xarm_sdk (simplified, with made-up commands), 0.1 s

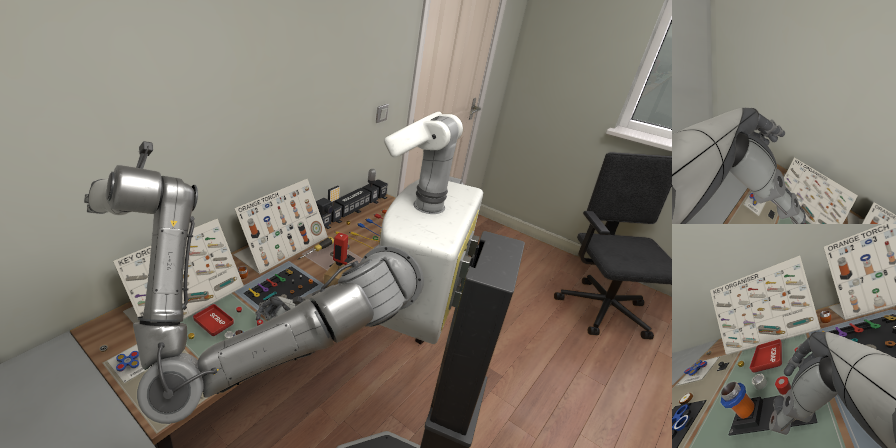R 535 -18 64, 45 65 -61, 82 -57 0, 21, tips 15 25 122, 17 76 124, 7 47 81, -11 43 72. L 642 279 648, 27 -73 -62, -92 -38 5, 104, tips 9 10 133, 25 -112 135, 6 -113 135, -11 -113 131. Base. Camera -114 878 1152, 34 -77 -53, -90 -43 5
right.set_servo_cartesian([534.8, -17.6, 64.0, 179.7, -52.4, 55.6])
right.set_gripper_position(169)
right.move_thumb(15.4, 24.7, 122.1)
right.move_index(17.2, 76.0, 123.7)
right.move_middle(6.6, 47.0, 80.6)
right.move_ring(-10.8, 43.5, 71.8)
left.set_servo_cartesian([642.0, 279.4, 648.3, 175.6, -51.4, -64.2])
left.set_gripper_position(850)
left.move_thumb(8.8, 9.9, 133.1)
left.move_index(24.9, -112.5, 134.8)
left.move_middle(6.5, -112.5, 135.3)
left.move_ring(-11.4, -113.3, 131.3)
base.move(0.0, 0.0, 0.0)

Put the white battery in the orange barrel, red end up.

right.set_servo_cartesian([535.1, -18.3, 63.8, 179.8, -52.4, 55.5])
right.set_gripper_position(142)
right.move_thumb(15.4, 27.7, 122.1)
right.move_index(17.2, 72.0, 123.6)
right.move_middle(5.8, 47.0, 80.2)
right.move_ring(-10.8, 44.2, 71.3)
left.set_servo_cartesian([642.1, 279.3, 648.3, 175.5, -51.4, -64.1])
base.move(0.0, 0.2, 0.0)
